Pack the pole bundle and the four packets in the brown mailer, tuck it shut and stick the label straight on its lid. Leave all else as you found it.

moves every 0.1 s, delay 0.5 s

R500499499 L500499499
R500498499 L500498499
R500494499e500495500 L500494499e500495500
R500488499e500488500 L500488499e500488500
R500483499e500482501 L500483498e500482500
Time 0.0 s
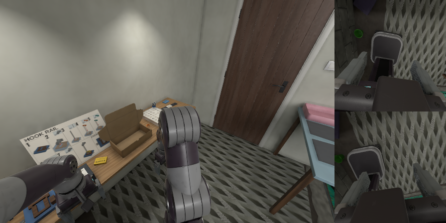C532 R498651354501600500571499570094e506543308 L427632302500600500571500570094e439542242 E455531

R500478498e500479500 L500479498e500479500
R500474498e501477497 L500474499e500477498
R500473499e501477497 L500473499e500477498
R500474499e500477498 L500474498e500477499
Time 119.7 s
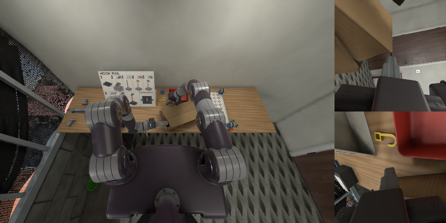C561 R500710392442582500582558500000e538614343 L501689339598506518513408462000e443617328 E500560

L490498496497499499500
L491498495492498497500
L496497494488496496500
L500497494487496495500
L501498495489496496500
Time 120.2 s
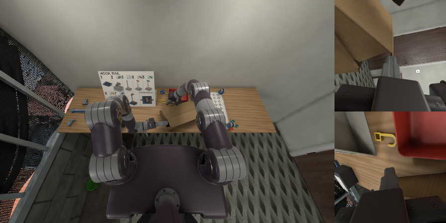C561 R500710392442582500582558500000e538614343 L501689339598506518513408462000e443617328 E500560

L501499497493498497500
L500499498
L500499499500500500500
hold
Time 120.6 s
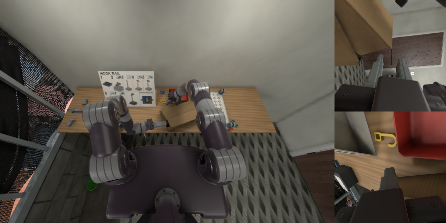C561 R500710392443582500582557500000e538614343 L498688337598504522510404475030e440617327 E500560

L501499499
L507500500499500500500
L512502501498500499500
L516502502
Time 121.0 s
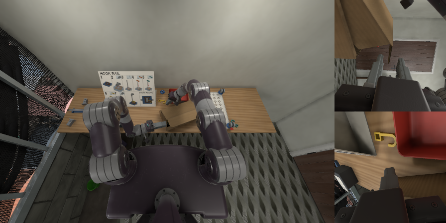C561 R500710392442582500582558500000e538614343 L497688336597502524507402483030e440618327 E500560

L517500503
L516499503
L514500502
L509500501
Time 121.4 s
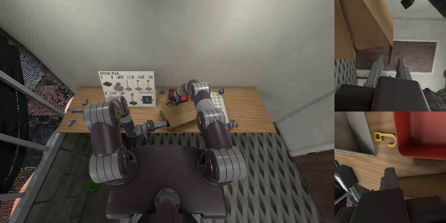C561 R500710392443582500582557500000e538614343 L500689337597502524506401485030e442618328 E500560

hold
hold
L500499499500500500470
hold
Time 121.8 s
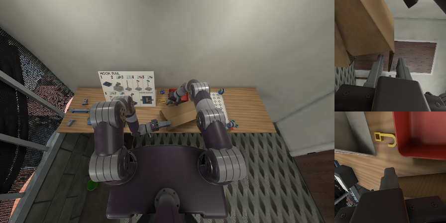C561 R500710392442582500582558500000e538614343 L507689338597502524506401485030e449619328 E500560

hold
hold
hold
hold
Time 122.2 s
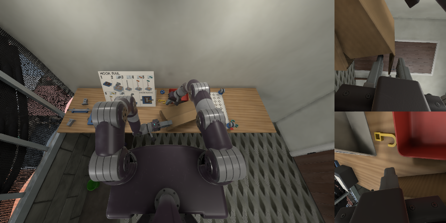C561 R500710392442582500582558500000e538614343 L507689338597502524506401485017e451619328 E500560

L493499498500502500500
L486499497500504500500
L482499498500505500500
L481500498500505500500
L482500498500504500500
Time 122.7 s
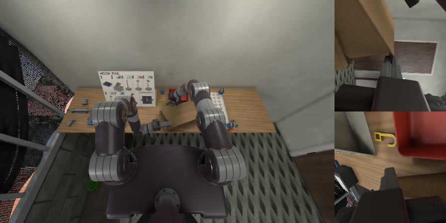C561 R500710392442582500582558500000e538614343 L507689338597502524506401485002e451619328 E500560

L483500499500504500500
L483499499500505500500
L482499500500505500500
L483499501500504500500
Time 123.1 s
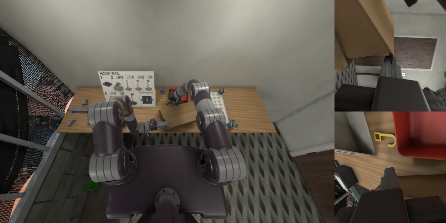C561 R500710392442582500582558500000e538614343 L502689338599502517505401485002e445619329 E500560

L483500502500504500500
L483500502500504500500
L483499502500504500500
L483499503500504500500
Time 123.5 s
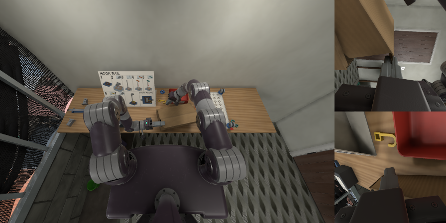C561 R500710392442582500582558500000e538614343 L493689337600502508503401485002e436619329 E500560

L484499504500504500500
L484499504500504500500
L484499505501505500500
L484499505501505500500
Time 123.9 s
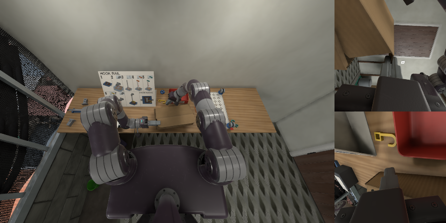C561 R500710392442582500582558500000e538614343 L487689338600502502503401485002e432619329 E500560

L484499505500504500500
L485500506500503500500
L486500505500503500500
L492499503500502500500
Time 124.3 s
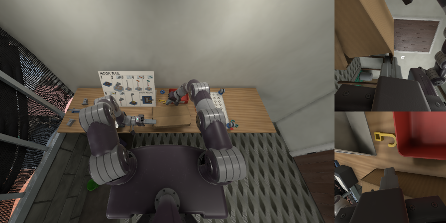C561 R500710392442582500582558500000e538614343 L480689340600502494501401485002e428620329 E500560

L498499500
hold
hold
hold
